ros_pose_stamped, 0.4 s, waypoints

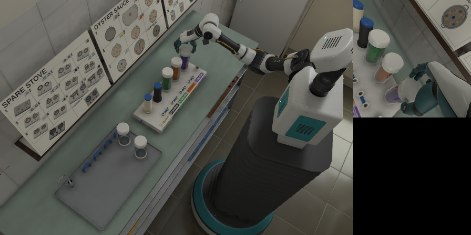R 536 -394 191, -1 -2 -100, 98 22 -1, 63, tips 15 8 124, 24 86 125, 6 86 126, -10 41 66, -21 39 60. Base. Camera 353 784 1485, 8 -51 -86, -96 -27 8
pose: {position: {x: 0.5355, y: -0.3945, z: 0.1910}, orientation: {x: 0.626, y: 0.780, z: -0.008, w: 0.002}}
gripper: {position: 0.0633}
thumb: {thumb_x: 0.0147, thumb_y: 0.0079, thumb_z: 0.1245}
index: {index_x: 0.0242, index_y: 0.0860, index_z: 0.1253}
middle: {middle_x: 0.0059, middle_y: 0.0864, middle_z: 0.1255}
ring: {ring_x: -0.0098, ring_y: 0.0406, ring_z: 0.0658}
little: {little_x: -0.0214, little_y: 0.0394, little_z: 0.0595}
base: {forward: 0.0000, left: 0.0000, turn_left: 0.000}

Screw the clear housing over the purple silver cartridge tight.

pose: {position: {x: 0.5360, y: -0.3947, z: 0.1915}, orientation: {x: 0.252, y: 0.968, z: -0.001, w: -0.001}}
gripper: {position: 0.0635}
thumb: {thumb_x: 0.0146, thumb_y: 0.0082, thumb_z: 0.1245}
index: {index_x: 0.0242, index_y: 0.0867, index_z: 0.1252}
middle: {middle_x: 0.0058, middle_y: 0.0870, middle_z: 0.1255}
ring: {ring_x: -0.0098, ring_y: 0.0407, ring_z: 0.0654}
little: {little_x: -0.0212, little_y: 0.0394, little_z: 0.0595}
base: {forward: -0.0001, left: -0.0002, turn_left: 0.000}
